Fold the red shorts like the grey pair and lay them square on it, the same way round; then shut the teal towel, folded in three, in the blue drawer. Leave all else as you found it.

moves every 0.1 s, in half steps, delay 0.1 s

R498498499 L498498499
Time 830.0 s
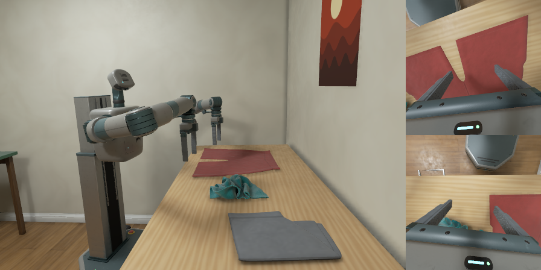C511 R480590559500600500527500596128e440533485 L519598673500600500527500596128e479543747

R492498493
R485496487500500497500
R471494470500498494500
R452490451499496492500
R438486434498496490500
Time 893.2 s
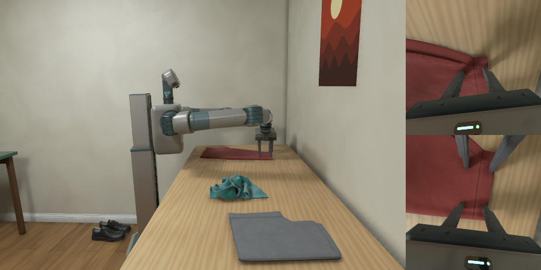C511 R596622654503599515598500482058e558542568 L601622683497599485598500482058e543558753

hold
L497508497
hold
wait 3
R497508500500500500490 L497508497499500502490
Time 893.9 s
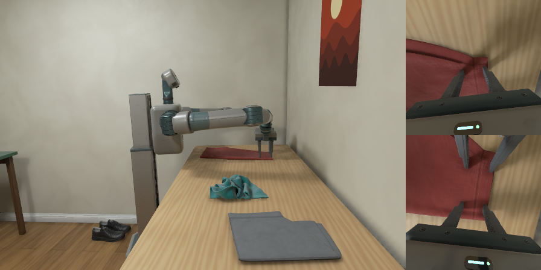C511 R596622654503599515598500482058e558542568 L601622683498599485598500482058e543558753

R497508500500500500490 L497508497499500502490
R497508500500500500490 L497508500499500502490
R497508500500500500490 L496508499499500502490
R497506500500500500490 L496508499500500503490
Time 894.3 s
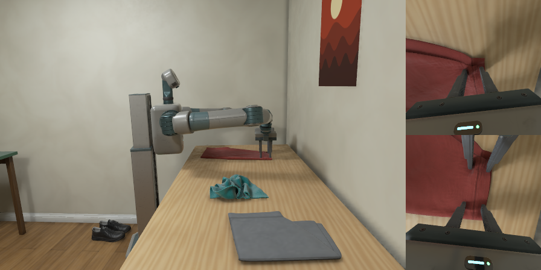C511 R596622654503599515598500482039e558542568 L601622683498599485598499482039e543558753

R498508499500500500490 L496508499500500503490
R498508499500500500490 L496510499500500503490
R498508499500500500490 L494508500500500503490
R498508499500500500490 L497510500499500502490
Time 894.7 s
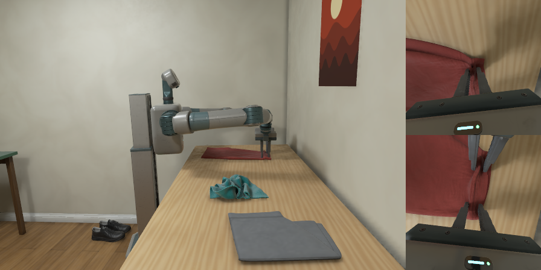C511 R596622655503599515598500482022e558542568 L601622683498599485598499482020e543558753

R498508499500500500490 L497510500499500502490
R498508499500500500490 L497510500500500500493
R498508499500500500492 L497508500502500501494
R498508499500500500492
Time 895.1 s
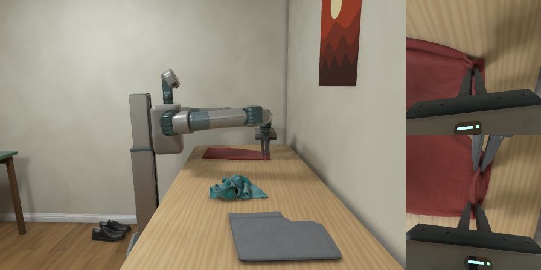C511 R596622655503599515598500482014e558542568 L601622683498599484598499482008e542559753

R497510497500500500493
R497510497500500500493 L496510502
R497508497499500502493
hold
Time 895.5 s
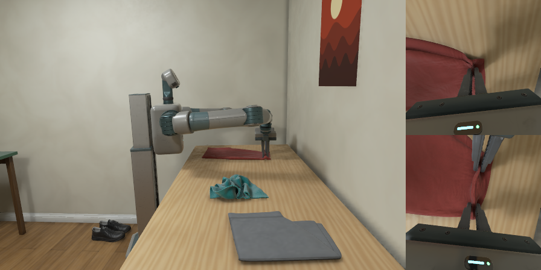C511 R596622655504599516598499482014e558542568 L601622683498599485598499482008e543558753

hold
hold
R497510497
L497508500
hold
hold
L496510502
hold
R497508497
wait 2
R498510499
hold
L497508500
R497508497500500500500
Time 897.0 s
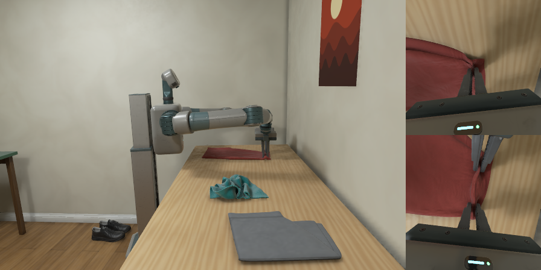C511 R596622655503599515598500482014e558542568 L601622683498599485598499482008e543558753

L497510500
R497510497
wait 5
L496508502
R497508497
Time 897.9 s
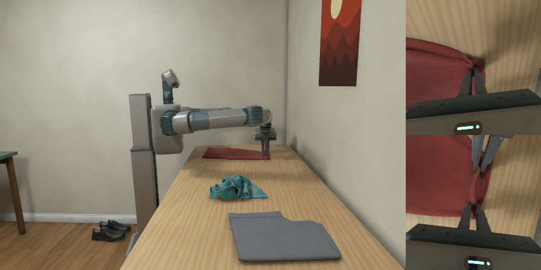C511 R596622655503599516598500482014e558542568 L601622683498599485598499482008e543558753

hold
L497510500
R498510499
hold
hold
R497508497
hold
R497510497
hold
hold
L496508502
hold
L497510500
R497508497
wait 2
R498510499
L496508502
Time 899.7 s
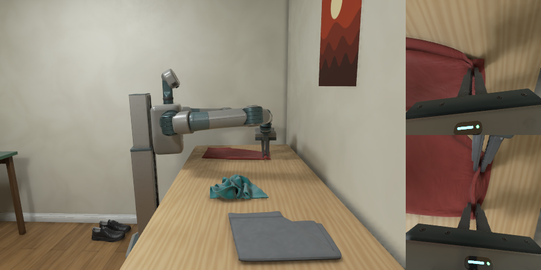C511 R596622655503599516598500482014e558542568 L601622683498599485598499482008e543559753

hold
hold
R497508497 L497510500
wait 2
R498500496 L496502502
R497490495 L496492502
R495474493 L495474503
R491456492 L493456502500500503500
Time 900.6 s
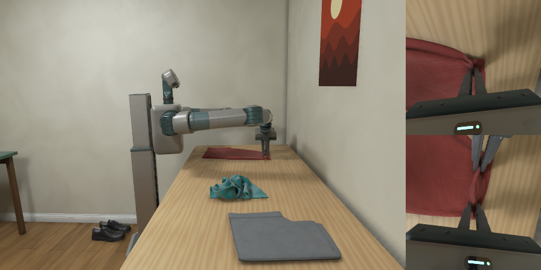C511 R596622654503599516598500482014e558542567 L601622683497599485598500482008e543558753

R488442495 L490442502
R487438497 L487440502
R483440498 L483442504
R482442500 L480442504
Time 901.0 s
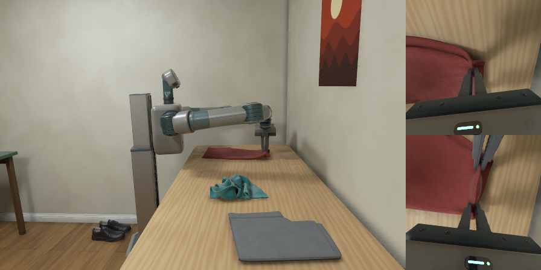C511 R594614654503599516598500482014e557538566 L600614683496599484598501482007e543555754

R477444502 L476442506
R475444502 L476444506
R476454503 L478454505e494470510
R480466502 L482466506e495478509
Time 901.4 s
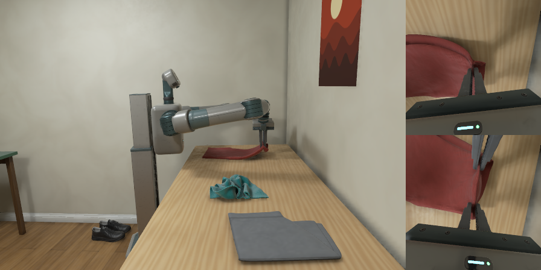C511 R591604654503599516598500482013e556532565 L596604683496599484598501482007e542550756

R489480501 L489480504
hold
R496500499
hold
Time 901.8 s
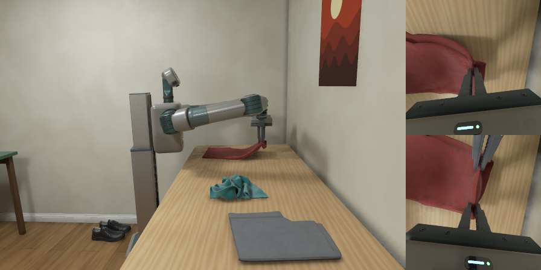C511 R589600655503599516598500481013e556529565 L594600684496599484598501482007e541547757

hold
hold
R494490498 L494488500
R490480499 L489478501
R482460500 L482458503
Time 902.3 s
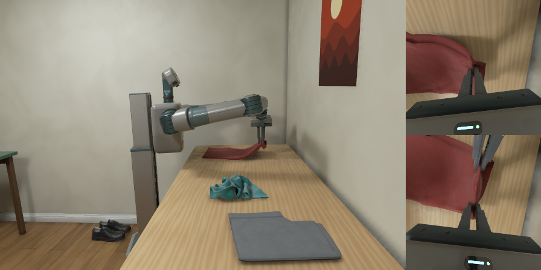C511 R589600655503599516598500482013e556529565 L594600684496599484598501482007e541547757

R475444502 L473442503
R470430504 L469430505501502498500
R466426505497500500500 L468426504
R466426505 L466424503
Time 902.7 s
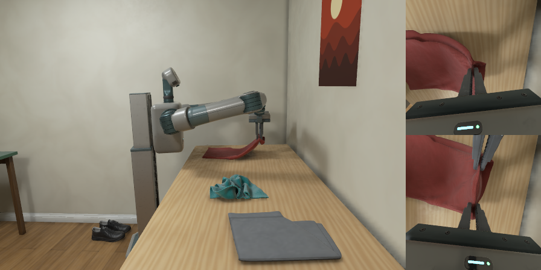C511 R586592655503599516598500481013e555524565 L591592684496599485598501482007e540543759

R466426505 L466422503500500500500
R468426504 L466422503
R466426505 L466422503
R466426505 L466424503501500498500
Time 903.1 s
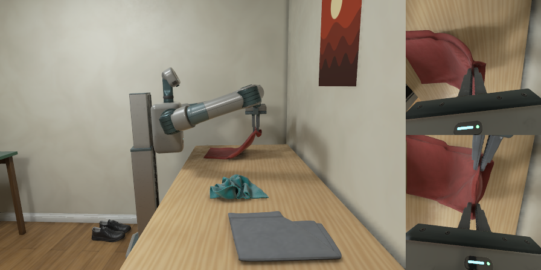C511 R580579656503599515598500481013e553517565 L585579685497599485598500481007e538536760

R469430505 L466428503
R473442503 L472442502e486464504
R482458503e488482508 L480458502e487466502
R489476501 L490476499e490474499
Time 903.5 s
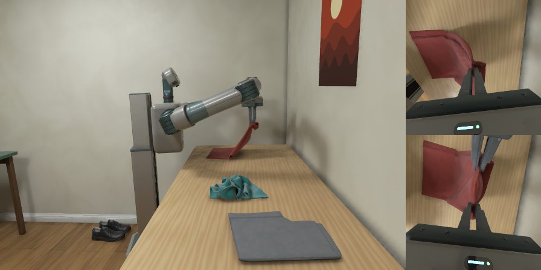C511 R575568657503599514598500481013e550510566 L580568686498599485598500481007e537530761

Le496488499
hold
hold
L497498500
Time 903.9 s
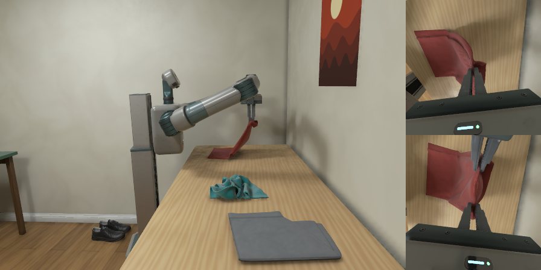C511 R574565658503599514598500481013e549509567 L579565686497599485598500481007e535526761

hold
hold
R496498499 L496498499498500499500
hold
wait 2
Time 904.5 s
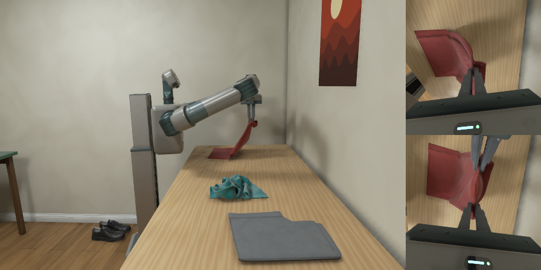C511 R574565658503599514598500481013e549509567 L579565686498599485598499481007e535526762

R498498499
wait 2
R498496499 L498496499
R498490499e503496503 L498490499e504496495
R497482500e503486503 L498480499e504486495
R496470499e503476503 L497470500e503474497
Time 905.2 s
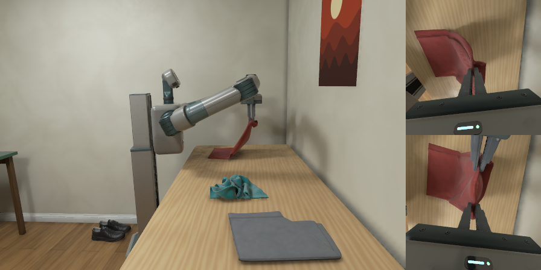C511 R574564658503599514598500481013e549509567 L579564686498599485598499481007e535526762

R496462499e503466503 L497460500e503464497
R497452497e503458503 L497452500e503456497
R498442499e502450504 L498442499e504448495
R498434499e502446504 L497434497e504444493
